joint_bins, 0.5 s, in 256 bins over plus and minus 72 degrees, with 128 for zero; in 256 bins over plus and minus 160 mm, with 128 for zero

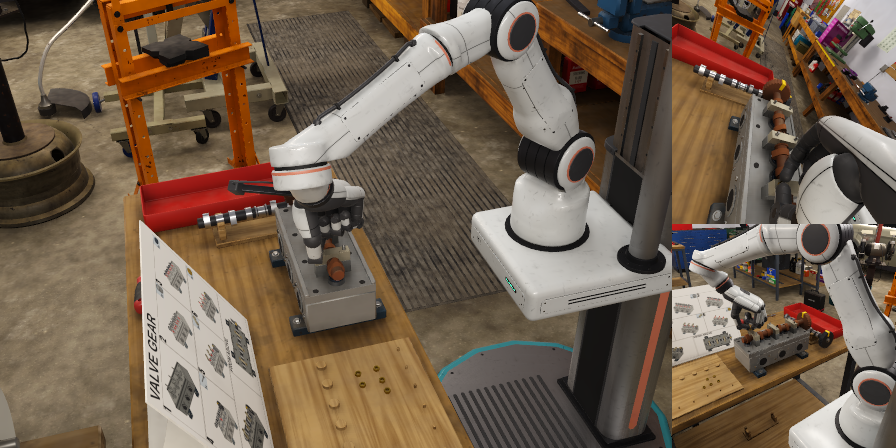R joints -22 25 86 -64 120 100, 558 90 152, -1 1 -100, -45 -90 -1, 0, tips 24 54 155, 26 79 157, 9 62 96, -14 58 86, -31 58 77. Torso joints 472. Base. Camera 758 1172 958, -17 -81 -56, -97 24 -5

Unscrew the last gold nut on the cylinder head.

123 97 169 131 58 98 0 128 130 127 128 125 126 128 129 125 127 129 126 128 129 126 128 128 128 128
